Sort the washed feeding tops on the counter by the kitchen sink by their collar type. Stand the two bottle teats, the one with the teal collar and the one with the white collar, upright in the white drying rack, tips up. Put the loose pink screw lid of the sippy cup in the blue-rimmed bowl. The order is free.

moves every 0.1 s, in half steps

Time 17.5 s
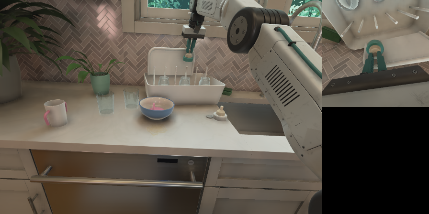C525 R541525487495595530402501482012

hold
R502502493501500502500
hold
R502504491
R502508491502500499500
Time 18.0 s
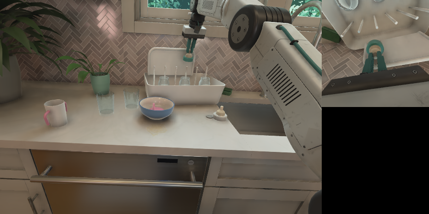C525 R541525487495595530402500482012

R504512493500500500500
R506518492496502501500
R507536494492502500500
R505550495489500499500
R501572498487500497500
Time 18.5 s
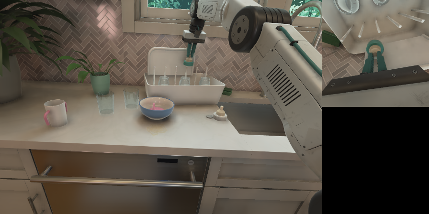C525 R542531487495596526402500483012

R501584496487500497500
R501592496487500499500
R501596498487500499500
R499594496489500499500
R499590496489500499500
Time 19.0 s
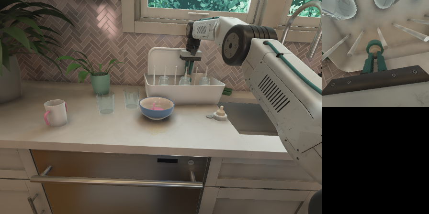C525 R542557487497599513401499483012

R501574496491500498500
R501562496
R500540494
R499524496
R501514496500500500517
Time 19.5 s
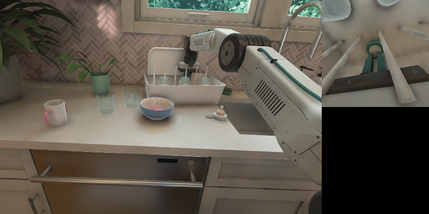C525 R542572488498600509401500483012

R500504494
hold
hold
hold
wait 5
R499500496
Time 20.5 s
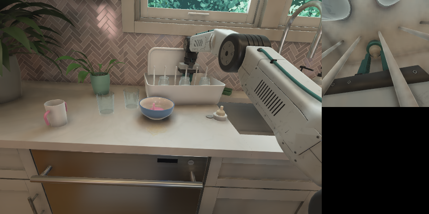C525 R542573488498600509401500483029

hold
hold
hold
R501486496
R500466494502500499500
R502440491506500500500
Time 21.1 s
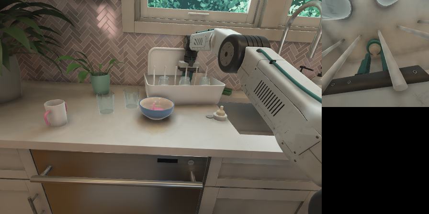C525 R542569488498600509401500483029

R502416491509500502500
R501404489509500502500
R502404485509500502500
R509408471502500501500
R515420455496500499500
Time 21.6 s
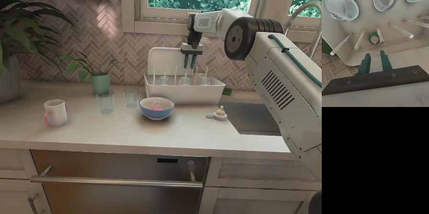C525 R543544485497599516401499483029

R520448435491500498500
R525468415491500498500
R531492405
R531512403
R531524403
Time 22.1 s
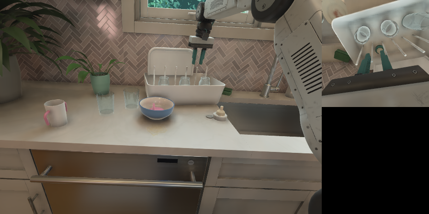C525 R550537463498599511401500483029

R529532406
R528536408
R528538410
R529542412
R529544412
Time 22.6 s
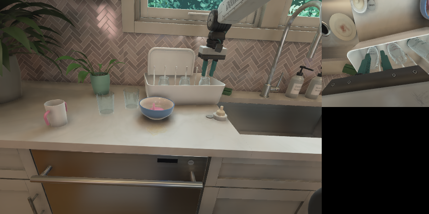C525 R559547439498599511401500483029

R527546412
R527546414502500499500
R526546417
R525544421
R522536432
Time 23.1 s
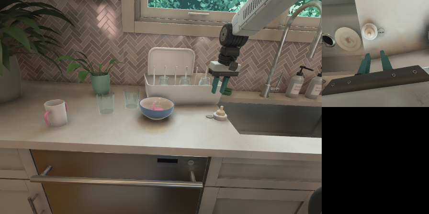C525 R566560416498599512401500483029

R517528446
R511520462
R507512478
R503504489
hold
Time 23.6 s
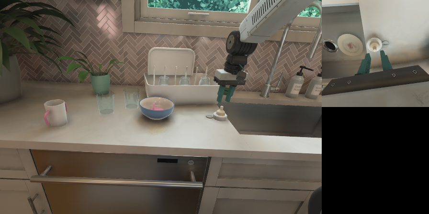C525 R569565407498599512401500483029

hold
hold
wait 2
R500502500
hold
R500500500
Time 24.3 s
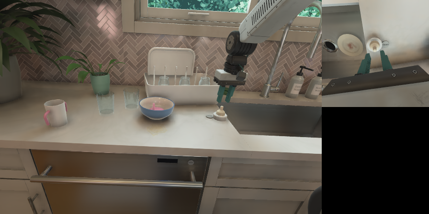C525 R569565408498599512401500483029

hold
hold
R499512498500502500497
R501522498500502500496
R501532498
R501536498
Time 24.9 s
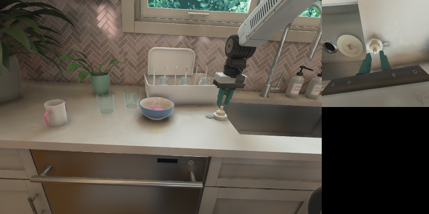C525 R569569408498599511401500484025

R499530498500500500497
R499518498
R501508498500500500497
hold
hold
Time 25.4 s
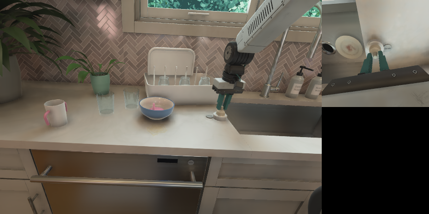C525 R569574408498599511401500484019

hold
R499500498500500500497
hold
R499502498500500500497
hold
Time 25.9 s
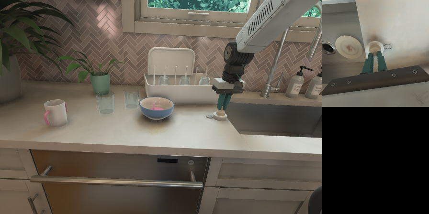C525 R569574408498599511401500484013

R499500496500500500497
hold
R501500498
hold
hold
hold
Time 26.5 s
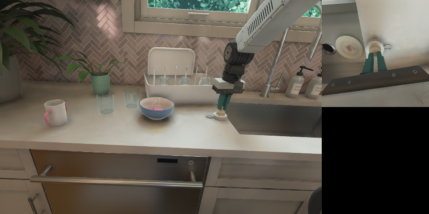C525 R569574408498599511401500484011

R499484498
R500464500
R499436511
R496416526
R496412542
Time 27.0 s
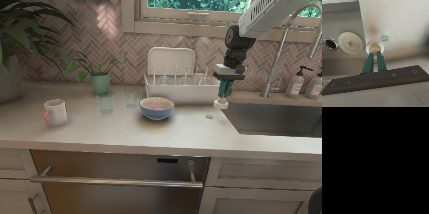C525 R569558412498599511401500484011

R494416557
R493426570
R493434576
R492442583
R490448587
